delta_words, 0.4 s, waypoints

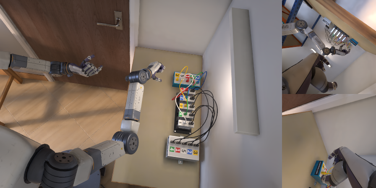R 158 1083 604, 66 75 -2, 16 -12 98, 39, tips 15 10 124, 15 84 125, 6 43 74, -10 40 66, -22 39 59. L -199 994 621, 78 -23 58, -61 -4 79, 42, tips 15 -8 124, 15 -85 125, 6 -44 74, -10 -40 66, -21 -40 59. Base. Camera 2000, 4 91 40, 100 -4 0

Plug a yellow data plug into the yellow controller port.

R left 74 up 14 near 8 tipaway 0 open 3t500498500i500501500m500500500r500501499l500500500 L left 42 away 5t500500500i500500500m500501499r500500500l500500499 B500500500
